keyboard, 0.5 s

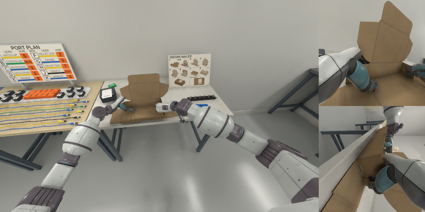R 14 592 596, -8 57 82, -100 0 -10, 0, tips 21 43 152, 29 61 154, 6 62 153. L -209 595 607, 77 59 25, -2 41 -91, 46, tips 22 -25 153, 30 -91 155, 6 -92 154. Base. Head -7 45. Camera 1482, 0 71 71, 100 0 0

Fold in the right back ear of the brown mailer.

R> thumb 1 0 0 L> a7 f14 s1 z3 thumb -3 2 0
